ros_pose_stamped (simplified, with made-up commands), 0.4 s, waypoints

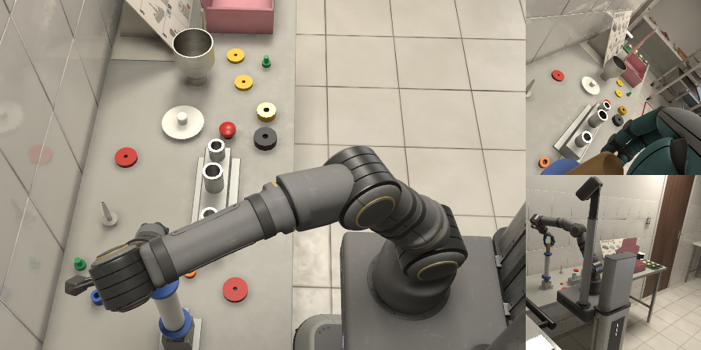R 484 75 350, 0 0 -100, -6 -100 0, 28, tips 9 17 104, 19 59 105, 4 58 105. Base. Camera 301 469 1214, 3 -54 -84, -100 -4 0
pose: {position: {x: 0.4841, y: 0.0753, z: 0.3504}, orientation: {x: 0.999, y: -0.032, z: 0.001, w: 0.000}}
gripper: {position: 0.0283}
thumb: {thumb_x: 0.0094, thumb_y: 0.0175, thumb_z: 0.1037}
index: {index_x: 0.0190, index_y: 0.0591, index_z: 0.1053}
middle: {middle_x: 0.0036, middle_y: 0.0577, middle_z: 0.1050}
base: {forward: 0.0000, left: 0.0000, turn_left: 0.000}

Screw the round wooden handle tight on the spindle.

pose: {position: {x: 0.4673, y: 0.0720, z: 0.4022}, orientation: {x: 0.997, y: -0.042, z: 0.058, w: -0.014}}
gripper: {position: 0.0726}
thumb: {thumb_x: 0.0125, thumb_y: -0.0042, thumb_z: 0.1045}
index: {index_x: 0.0179, index_y: 0.0828, index_z: 0.1056}
middle: {middle_x: 0.0036, middle_y: 0.0825, middle_z: 0.1052}
base: {forward: 0.0000, left: -0.0001, turn_left: 0.000}
